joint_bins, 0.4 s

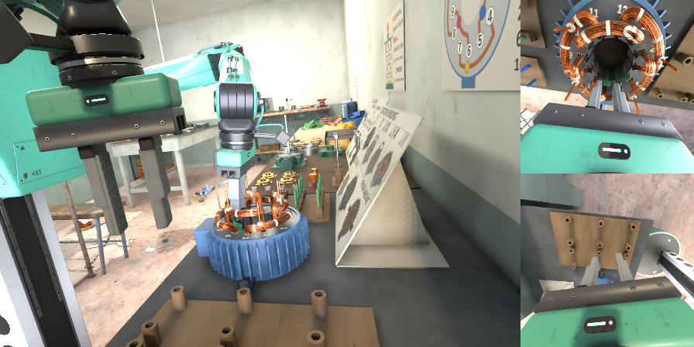R joints 104 60 -101 105 -83 89 -61, 569 -343 1032, 1 0 -100, -96 -26 -1, 32. L joints 98 14 -110 91 106 -74 72, 545 -8 920, -15 0 -99, -1 -100 0, 21. Torso joints 636. Base. Camera 749 -571 1122, -25 94 -23, 97 22 -13

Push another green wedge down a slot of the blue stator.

128 128 128 128 128 129 128 75 151 135 140 127 149 107 120 48 127 128 128 128
